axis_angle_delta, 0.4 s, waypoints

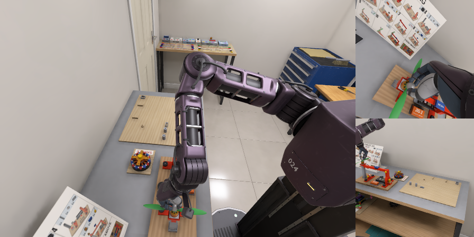R 451 -39 1080, -31 14 -94, 86 -37 -34, 12, tips 13 26 105, 20 51 105, 5 51 104, -9 36 48, -19 34 44. Base. Camera 501 153 1614, -17 -73 -66, -98 19 4

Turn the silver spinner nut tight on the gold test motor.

position: 0.0 -0.1 0.0; rotation: 0.00 0.00 -1.00 34.7; gripper: 0.0; thumb: 0.1 0.6 -0.1; index: -0.1 -0.2 -0.1; middle: 0.1 -0.2 -0.1; ring: 0.0 0.0 -0.1; little: 0.1 0.0 -0.1
base: 0.0 0.0 0.0
